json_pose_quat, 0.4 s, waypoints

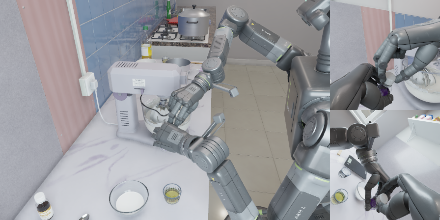R 438 163 227, 38 34 -86, 22 87 44, 17, tips 16 31 123, 24 63 126, 7 63 125, -10 43 56, -22 42 51. L 461 171 180, 33 -64 -69, -90 2 -44, 20, tips 17 -26 124, 22 -58 125, 5 -63 125, -12 -64 121, -28 -58 109. Camera 264 775 666, 28 -81 -52, -95 -32 -1
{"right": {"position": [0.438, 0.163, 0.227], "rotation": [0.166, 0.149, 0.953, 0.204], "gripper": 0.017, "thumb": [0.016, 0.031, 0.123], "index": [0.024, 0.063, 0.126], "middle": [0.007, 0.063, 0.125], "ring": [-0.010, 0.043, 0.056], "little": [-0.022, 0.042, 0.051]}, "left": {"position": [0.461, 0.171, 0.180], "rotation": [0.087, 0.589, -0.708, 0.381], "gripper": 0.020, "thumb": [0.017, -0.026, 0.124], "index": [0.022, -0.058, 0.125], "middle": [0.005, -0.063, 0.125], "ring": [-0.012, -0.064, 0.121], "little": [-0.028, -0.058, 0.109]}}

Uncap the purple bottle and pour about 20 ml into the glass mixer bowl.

{"right": {"position": [0.438, 0.162, 0.228], "rotation": [0.229, -0.211, 0.938, 0.151], "gripper": 0.003, "thumb": [0.016, 0.053, 0.115], "index": [0.021, 0.050, 0.121], "middle": [0.006, 0.051, 0.120], "ring": [-0.011, 0.042, 0.056], "little": [-0.022, 0.041, 0.051]}, "left": {"position": [0.460, 0.173, 0.182], "rotation": [0.087, 0.588, -0.707, 0.384], "gripper": 0.005, "thumb": [0.013, -0.059, 0.111], "index": [0.020, -0.043, 0.119], "middle": [0.005, -0.051, 0.120], "ring": [-0.011, -0.055, 0.119]}}
